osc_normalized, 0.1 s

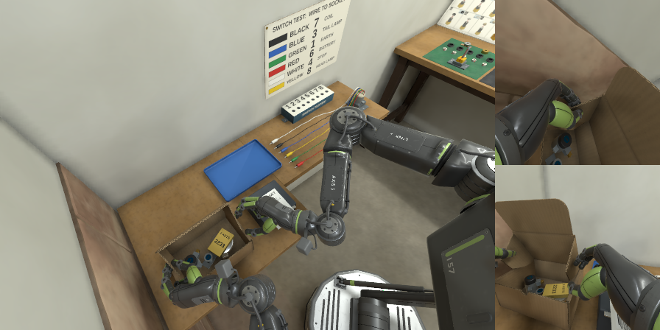R 537 -72 132, 70 30 -64, 67 -59 46, 36, tips 16 24 123, 23 75 124, 6 74 123, -10 40 63, -21 39 57. L 672 80 153, 80 -51 -32, -53 -85 4, 0, tips 14 -43 121, 19 -55 123, 5 -55 123, -10 -43 56, -22 -42 51. Base. Camera 417 166 758, 21 -55 -81, -96 -27 -7

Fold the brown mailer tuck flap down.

[-0.024, -0.034, 0.038, 0.000, 0.000, 0.000, -0.23, 0.000, 0.000, 0.000, -0.003, 0.008, 0.003, 0.000, 0.000, 0.000, 0.000, -0.002, -0.006, 0.000, 0.000, 0.000, 0.000, 0.000, 0.000, 0.000, 0.000, 0.000, 1.00, 0.000, 0.000, 0.000, 0.000, 0.000, 0.000, 0.000, 0.000, 0.000, 0.000, 0.000, 0.000, 0.000, 0.000, 0.000, 0.000, 0.000, 0.000]
